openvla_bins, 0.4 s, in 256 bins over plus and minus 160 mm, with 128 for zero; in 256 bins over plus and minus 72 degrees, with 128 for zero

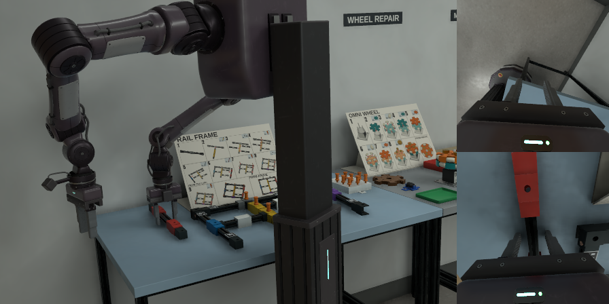R -214 233 1756, 6 98 21, 91 -14 40, 50. L -360 201 1306, 6 98 21, -65 -13 75, 44. Base. Camera 602, -6 -98 -21

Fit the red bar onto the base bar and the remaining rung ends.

129 128 128 128 128 128 24 128 128 128 128 128 128 103 128 128 128
